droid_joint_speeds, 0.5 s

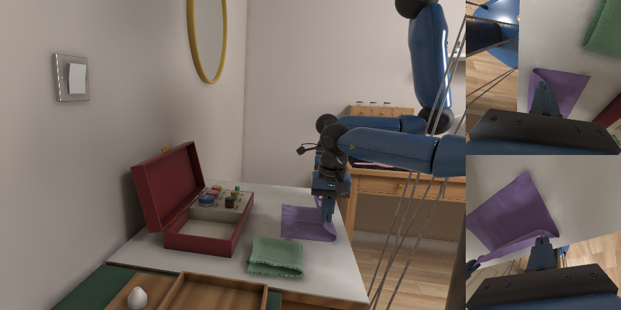R joints 0 -22 112 9 -91 -166, 296 -180 72, -1 16 -99, -24 -96 -16, 2. L joints -34 -15 106 9 -86 -55, 298 31 71, -1 -17 -98, 100 2 -1, 2. Torso joints 794. Base. Camera 388 845 404, 21 -96 -21, -98 -22 3

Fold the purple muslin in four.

[0.04, 0.32, -0.37, 0.02, 0.05, -0.05, 1.00, 0.15, 0.25, -0.34, 0.01, 0.07, -0.16, 1.00, 0.000, 0.000, 0.000, 0.000]
